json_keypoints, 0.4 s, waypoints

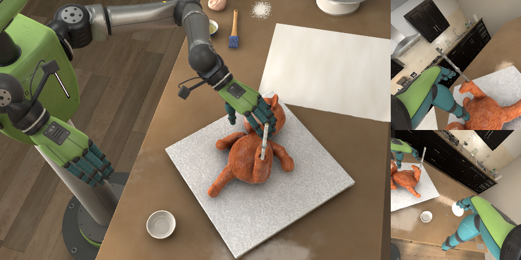R 444 -127 422, 0 0 -100, 100 8 0, 96, tips 15 -12 123, 21 106 124, 4 106 125, -13 107 122, -28 104 102. L 654 214 249, 34 -5 -94, -93 15 -34, 96, tips 15 12 123, 21 -105 125, 4 -106 125, -12 -107 121, -28 -104 102. Camera 916 -314 1183, -35 41 -84, 83 55 -8
{"right": {"points": [443.8, -127.5, 541.7, 386.0, -132.2, 421.7, 501.6, -122.7, 421.7], "thumb": [14.9, -12.0, 123.1], "index": [21.1, 105.6, 124.2], "middle": [3.9, 106.3, 125.3], "ring": [-12.5, 106.7, 121.6], "little": [-28.1, 104.3, 102.2]}, "left": {"points": [613.2, 220.7, 361.9, 599.9, 223.3, 229.3, 707.4, 205.6, 268.9], "thumb": [15.1, 12.2, 123.0], "index": [21.3, -104.8, 124.6], "middle": [4.1, -106.5, 125.0], "ring": [-12.2, -107.3, 121.3], "little": [-28.1, -104.4, 102.2]}}

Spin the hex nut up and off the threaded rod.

{"right": {"points": [443.9, -128.2, 541.5, 386.0, -132.8, 421.5, 501.7, -123.3, 421.5]}, "left": {"points": [598.5, 165.0, 359.7, 585.2, 167.7, 227.1, 692.8, 149.7, 266.7], "thumb": [15.0, 11.9, 123.1], "index": [21.2, -105.5, 123.9], "middle": [3.8, -106.8, 125.0], "ring": [-12.6, -106.9, 121.5]}}
